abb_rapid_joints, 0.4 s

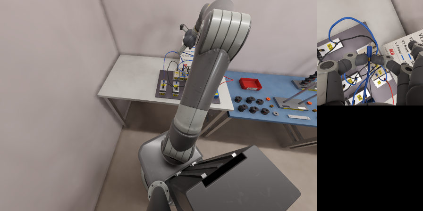R joints 49 24 7 82 4 69 -8, 613 -378 1100, 47 9 -88, 42 -90 14, 5, tips 0 -17 159, 30 94 176, 0 11 161, -30 94 177. Torso joints 689. Base. Head -27 57. Camera 2 125 1545, 48 -25 -84, -45 -89 0
MoveAbsJ [49.0,24.2,7.5,81.8,4.1,68.6,-8.0], vmax, fine, tool0;
g_MoveTo 4.7;
Set_thumb [0.0,-16.7,158.8];
Set_index [30.3,93.7,176.4];
Set_middle [0.0,11.3,161.0];
Set_ring [-30.3,93.6,177.0];
Set_torso [688.7];
Set_base [0.0,0.0,0.0];
Set_head [-26.9,57.1];

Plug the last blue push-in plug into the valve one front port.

MoveAbsJ [37.5,29.3,1.5,77.9,-14.3,71.2,2.3], vmax, fine, tool0;
g_MoveTo 0.0;
Set_thumb [0.0,2.3,146.7];
Set_index [30.3,94.3,176.6];
Set_middle [0.0,-17.7,140.0];
Set_ring [-30.3,94.1,176.3];
